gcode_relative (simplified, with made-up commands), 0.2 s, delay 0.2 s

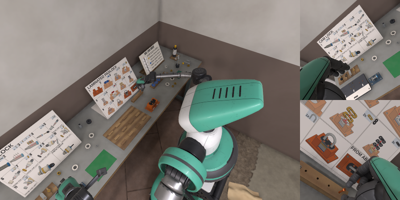R 648 -302 63, 3 -2 -100, 100 0 3, 6, tips 15 32 124, 16 62 126, 6 44 74, -10 40 66, -21 39 59. L 328 498 381, 0 0 -100, -100 0 0, 96, tips 15 12 123, 21 -106 124, 4 -106 125, -13 -107 122, -28 -104 102. Base. Camera 12 469 1127, 37 -52 -77, -82 -57 0

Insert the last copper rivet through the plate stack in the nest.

T1 G91 G1 X1.7 Y0.4 Z-7.9 A0.0 B0.0 C0.0 S5.9
